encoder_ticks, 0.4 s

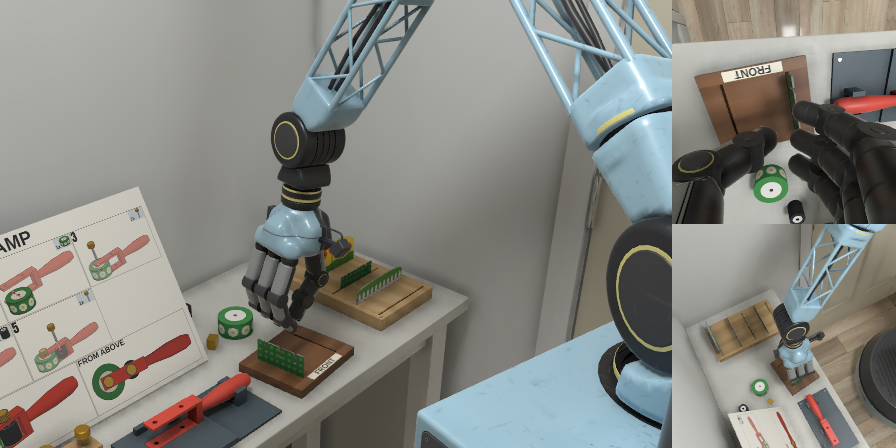R joints 15 47 17 106 -10 30 -91, 699 20 108, -2 13 -99, -13 98 13, 11, tips 0 -18 176, 30 17 178, 0 16 178, -30 16 178. Torso joints 610. Camera -268 657 812, 72 -54 -43, -59 -81 3
2216,2584,2245,3254,1934,2389,1009,11,0,-18,176,30,17,178,0,16,178,-30,16,178,610

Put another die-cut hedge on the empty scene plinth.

2233,2583,2208,3218,1992,2397,1107,11,0,-18,176,30,17,178,0,16,178,-30,16,178,610
